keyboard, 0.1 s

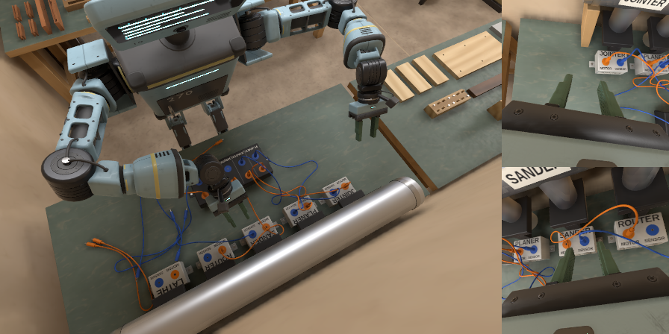R -22 782 150, 39 77 -50, -85 10 -52, 38. L 409 737 430, 18 79 -59, -96 0 -28, 44. Base. Camera 935, 2 92 39, 100 -2 0

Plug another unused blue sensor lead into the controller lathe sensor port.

R> a18 r1 w3 i8 e2 j1 z5
